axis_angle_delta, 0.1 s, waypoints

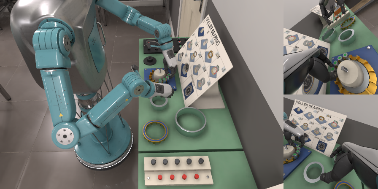R 419 -225 976, 0 42 -91, 100 0 0, 42, tips 15 7 124, 15 86 125, 7 44 74. L 479 -14 903, -1 1 -100, -49 87 1, 11, tips 16 -29 124, 15 -65 125, 7 -45 64. Base. Camera 357 -808 1637, -3 67 -75, 100 0 -4

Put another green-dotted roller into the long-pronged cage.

right position: -0.1 -0.1 0.0; rotation: 0.92 0.38 -0.07 0.5; gripper: 4.2; thumb: 0.0 0.0 0.0; index: 0.0 0.0 0.0; middle: 0.0 -0.1 -0.2
left position: 0.0 0.0 0.5; rotation: -0.54 -0.42 0.73 0.7; gripper: 1.4; thumb: 0.0 0.2 0.0; index: 0.0 -0.2 0.0; middle: 0.0 0.1 0.9
base: 0.0 0.0 0.0
